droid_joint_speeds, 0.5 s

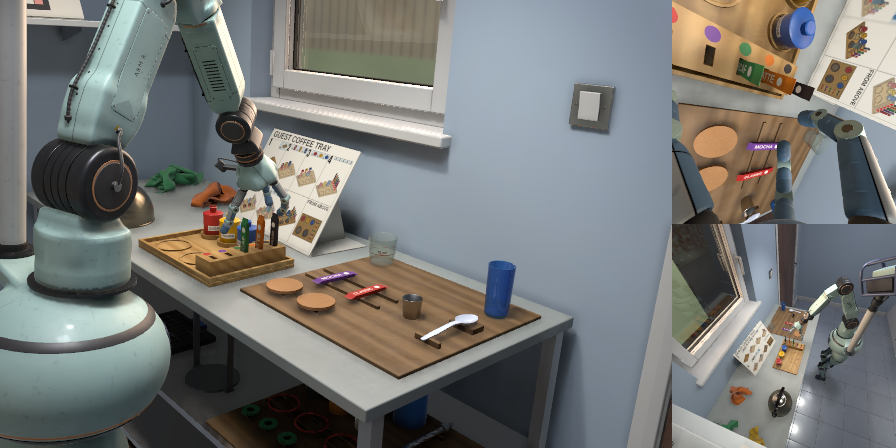R joints -20 17 127 -111 0 137, 476 177 164, 49 19 -85, 87 -16 46, 96, tips 0 -115 124, 23 13 147, -23 13 146. Torso joints 319. Base. Camera -398 -1020 560, 64 71 -28, 75 -66 5

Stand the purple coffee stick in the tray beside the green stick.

[0.47, 0.35, -0.68, -1.36, -0.92, 0.99, 0.32, 0.000, 0.000, 0.000, 0.000, 0.000, 0.000, 0.000, 0.000, 0.000, 0.000, 0.000, 0.000, 0.000]
